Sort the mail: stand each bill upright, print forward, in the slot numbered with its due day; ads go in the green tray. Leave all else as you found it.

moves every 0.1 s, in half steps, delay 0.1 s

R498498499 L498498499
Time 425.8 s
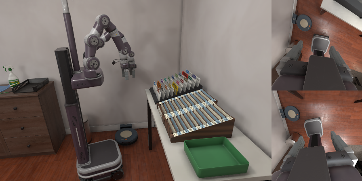C521 R474607595500600499529499404094e442492576 L489627671500600500528500404094e449513663

R498494499 L498494499
R498484499e502486501 L498484499e500486500
R498470499e504470501 L498470499e502472501
R498458499e502460501 L498456499e502460501
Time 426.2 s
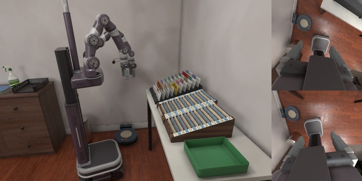C521 R474605595500600499529499404094e442491576 L489624671500600500529500404094e448512663

R496448499e495456496 L496448499e496454499
R496448499e495456496 L498448499e496454499
R498454499e500458500 L498454499e500458500
R500458500e504460501 L498458499e502460501
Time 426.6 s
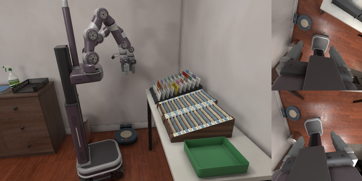C521 R474595595500600499529499404094e441482576 L489614671500600500529500404094e448502663

R498460499e502460501 L500458500e502460501
R498456499e500458500 L501454498e500458500
R498456499e502458501 L499456497e500460500
R497458497e502460501 L496458499e500460500
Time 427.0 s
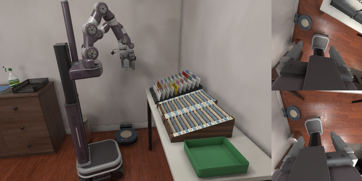C521 R474586595500600499529499404094e441473576 L489605671500600500529500404094e448493663

R497462497e502462501 L496460499e502462501
R498460499e502460501 L498460499e502462501
R498462499e503462503 L498464499e504464501
R498470499e510466507 L498470499e508468502
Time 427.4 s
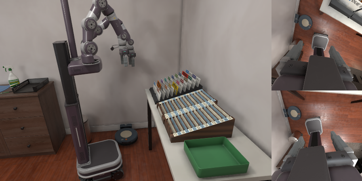C521 R474577595500600499529499404094e441464576 L489597671500600500529500404094e448484663

Re511480506 L498484499
R498496499
hold
hold
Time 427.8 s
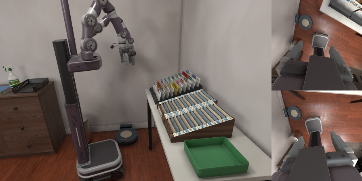C521 R474575595500600499529499404094e443459577 L489594671499600500529500404094e449480663

hold
hold
B503500497
B508500490
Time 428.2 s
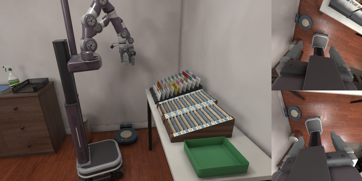C521 R474575595500600499529499404094e442459576 L489594671500600500528500404094e449480663

B516499481
B523499473
B530498465
B536497457
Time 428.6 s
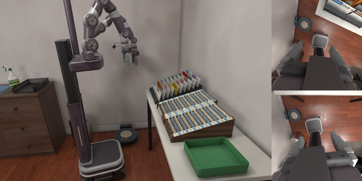C521 R480575591500600499523499403094e447459575 L500594667500600500522500403094e458480661

B542497451
B547497444
B551496439
B556494434
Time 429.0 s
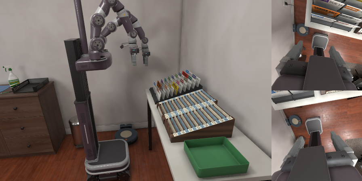C521 R497575581500600499507499400094e460459570 L527594652500600500507500400094e483480654

B560494429
B562494426
B563494424
B565493423
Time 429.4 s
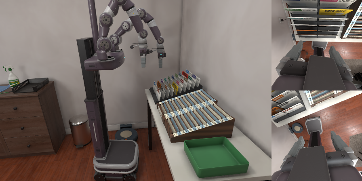C521 R516575562500600499486499401094e477459560 L560594626499600500486500401094e516480637

B564493424
B563494425
B562494426
B560494429
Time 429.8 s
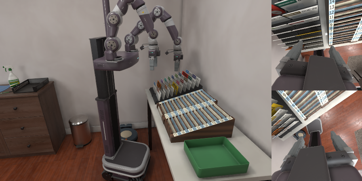C521 R531575538499600500464499407094e492459545 L589594590500600500464500407094e548480611

B556495433
B552495437
B548496442
B543497450
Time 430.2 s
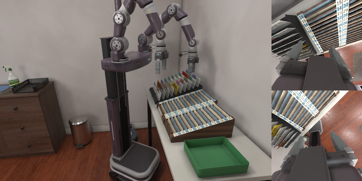C521 R540575515499600500447499415094e503459529 L606594554500600501447500415094e571480582

B537498457
B531498464
B523498472
B517499479
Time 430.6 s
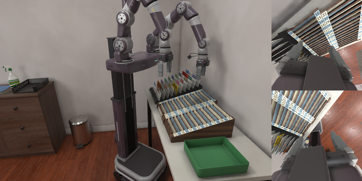C521 R543575500499600500437500422094e508459517 L614594531500600501437500423094e583480561

B510500488
hold
hold
hold
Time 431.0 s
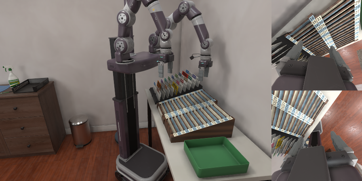C521 R543575496499600500435500424094e509459513 L615594525500600501434500424094e586480554

hold
hold
R497500491 L500502513500502500460
R488498484 L499502531500504500460
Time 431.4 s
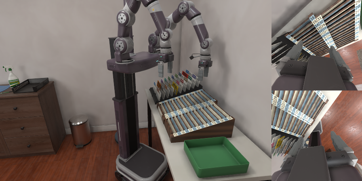C521 R543575496499600500435499424094e510459513 L615594525500600500434500425090e586480554

R479498474 L498504560499508502460
R470496463 L496508587499514504466
R462496454 L497512604499518504500
R457498449 L499514611499518504500
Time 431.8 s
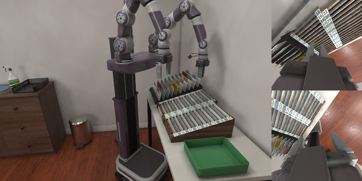C521 R538574489500600500435500424094e508459511 L615596539498600499429498430020e588478560

R454498446 L500514613499518504500
R452498447 L498514613499520504500
R446496452 L498512615499520502500
R445496455 L498512615499520502500
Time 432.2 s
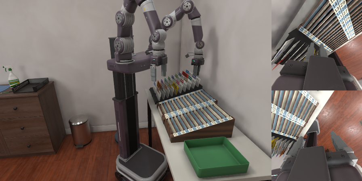C521 R529574478500600501435500424094e503459506 L615599563495600498420494441020e595477573

R442496459 L496514614501520504500
R439498460 L498516615501522504500
R438498464 L498514613501522504500
R437498468 L498514613499522504500
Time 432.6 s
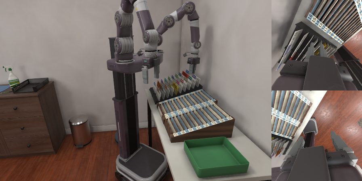C521 R517574470500600501435501424094e498459502 L615602587492600497412491454020e600478589

R434496471497500501500 L498514613499522504500
R433496475 L498514613501522504500
R431498480 L498514613501520504500
R430498482 L500514613501520504500
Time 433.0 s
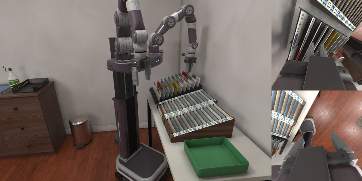C521 R503574464500600500435500424094e491458500 L615606611487599497406487468020e603481607

R429498486 L500516613501520504500
R428498488 L500516613501520503500
R429498492 L500516613499520502500
R430498497 L499518611501520503500
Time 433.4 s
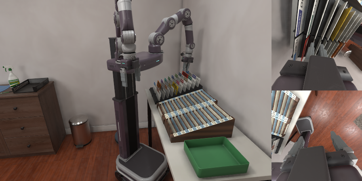C521 R489573461500600500435500424094e485458498 L615609634484599497403484482020e603486624

R435498500 L499522598501518504500
R445498502 L498522581501516504500
R460498502 L498520554
R472500502 L497516529
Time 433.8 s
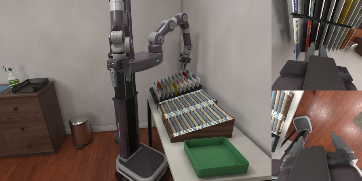C521 R477573462500600500435500424094e480458499 L615614654481598498402481494020e601494637

R485500500 L498510512
R494500498
hold
hold
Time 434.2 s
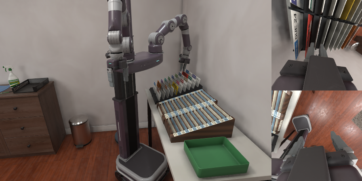C521 R475573462500600500435500424094e478458499 L615616656481598499402481494020e601496640

R498500499
hold
R496500499
L499496497
hold
L498498499
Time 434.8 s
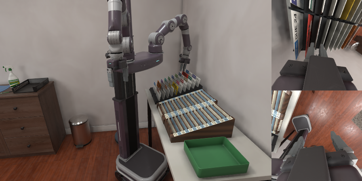C521 R474573462500600500435500424094e478458499 L615615656481598499402481494020e601496640

hold
hold
L500504506
L500512513
L499520510
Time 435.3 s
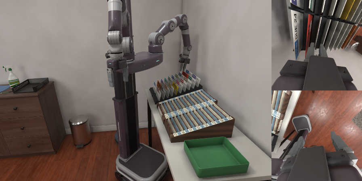C521 R474573462500600500435500424094e478458499 L615616656481598499402481494020e601497640

L495526503501502498500
L492534498
L492536498
L492532500
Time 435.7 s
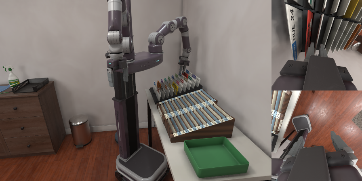C521 R474573462500600500435500424094e478458499 L614622658482598499402482495020e602501642

L492526500500500500500
L492516498
L496506499
L498502499
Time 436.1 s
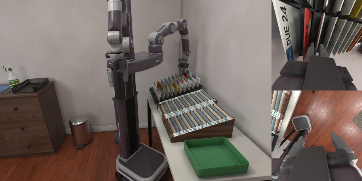C521 R474573462500600500435500424094e478458499 L613628658482598499402482495020e603506643

L498500499
hold
L498498499500500500480
hold
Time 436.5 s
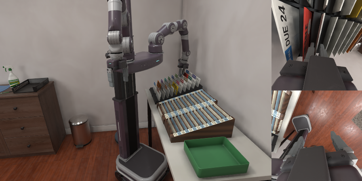C521 R474573462500600500435500424094e478458499 L613628658482598499402482495020e603507644

hold
hold
L499496497
L501484498
L504470499
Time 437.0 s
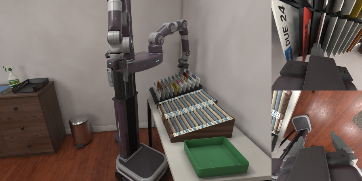C521 R474573462500600500435500424094e478458499 L613628658482598499402482495002e603507644

L510444501
L513422500
L517404499
L518394497
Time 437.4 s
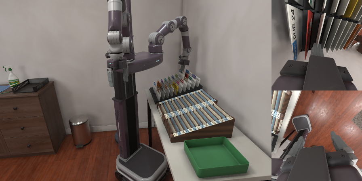C521 R474573462499600500435499424094e478458499 L615617658482598499402482495002e601498641

L518396489
L519410472
L518438443
R499500497 L516466415
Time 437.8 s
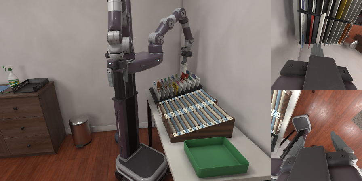C521 R474573462499600500435499424094e478458499 L619597655482598499402482495002e596483634

L513488397
L511502392
L511508390
L511506390
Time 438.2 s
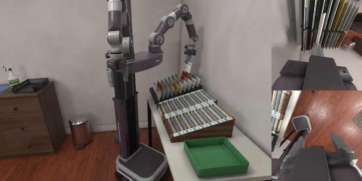C521 R474573462499600500435499424094e478458499 L622593635482598500402482495002e598478622

L511506392
L509508392
L510508390
L511508390
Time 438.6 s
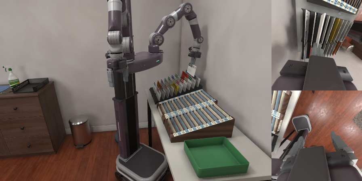C521 R474573462499600500435499424094e478458499 L625595612482598500402482495002e601478608

L511508392
L511508392
L511508392
L513508391
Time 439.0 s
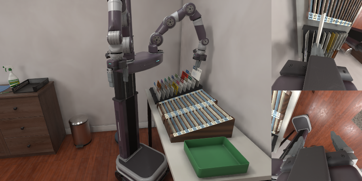C521 R474573462499600500435499424094e478458499 L627596589482598500402482495002e603480593

L511512390
L510518394
L511530399
L510542407
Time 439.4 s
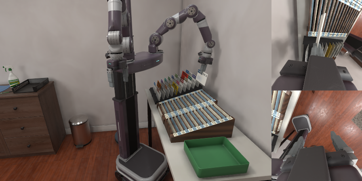C521 R474573462499600500435500424094e478458499 L630599566482598500402482495002e604485579

L510554430
L506558456
L500548479
L500532494
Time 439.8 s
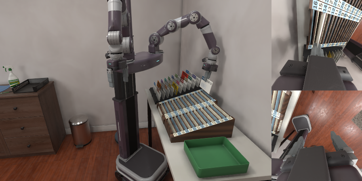C521 R474573461500600500435500424094e478458499 L632610551481598500402481495002e607496569

L500514500
hold
hold
L497508497
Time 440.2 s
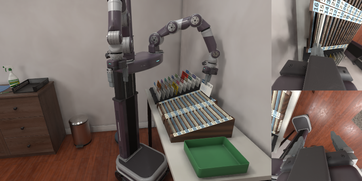C521 R474573462500600500435500424094e478458499 L632614550482598499402482495002e608499567

L495522496
L492538498
L490550499
L489548501
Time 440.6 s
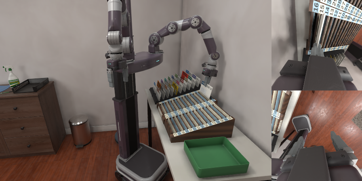C521 R474573462500600500435500424094e478458499 L631619549482598499402482495002e609503566

L491540501
L493524502
L497510503501500498510
L497502503500500500509
